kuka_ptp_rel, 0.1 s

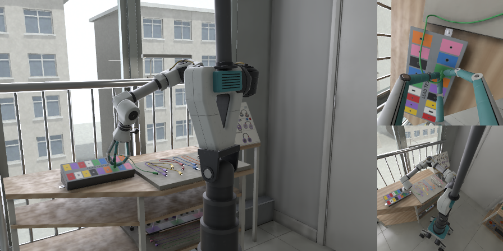R joints 100 17 -115 94 -113 62 117, 603 21 86, 45 0 -89, -77 50 -39, 6, tips 0 -6 198, 14 8 199, -5 2 199. Torso joints 348. Base. Camera -628 870 533, 65 -74 -18, -75 -66 -1

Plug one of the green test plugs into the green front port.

PTP_REL {A1 -0.15, A2 -0.04, A3 -0.05, A4 -0.15, A5 -0.10, A6 -0.10, A7 -0.03}
GRIP(0.0)
